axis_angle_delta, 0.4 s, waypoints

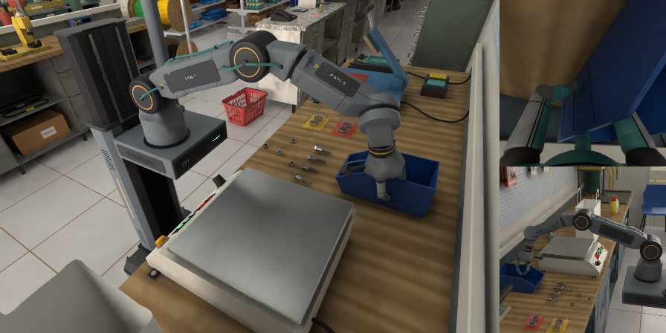R 790 86 48, 26 15 -95, 0 99 15, 0, tips 0 -10 145, 5 3 146, -5 3 146. Camera 799 -582 603, -44 66 -61, 85 52 -5

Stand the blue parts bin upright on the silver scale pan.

position: -0.1 -0.3 6.9; rotation: 0.94 -0.22 0.27 1.8; gripper: 3.2; thumb: 0.0 2.4 -1.5; index: -3.0 -1.7 -2.8; middle: 3.0 -1.8 -2.8
